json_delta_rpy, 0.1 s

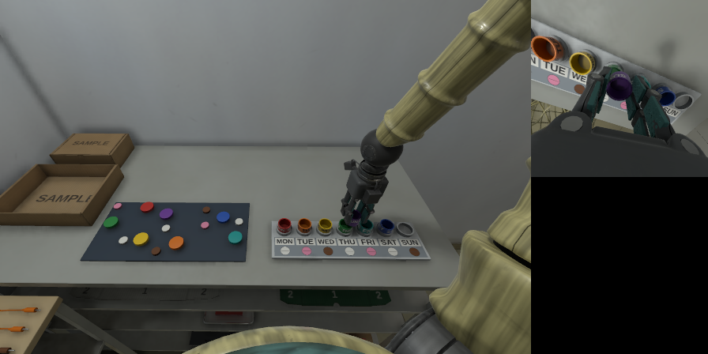R 425 -453 92, 0 1 -100, -32 -95 -1, 36. Base. Head -24 42. Camera 126 -35 638, 67 -31 -67, -41 -91 0

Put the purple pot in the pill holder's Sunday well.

{"arm": {"position": {"x": -10.5, "y": -20.6, "z": 0.2}, "grip": 0.25}}
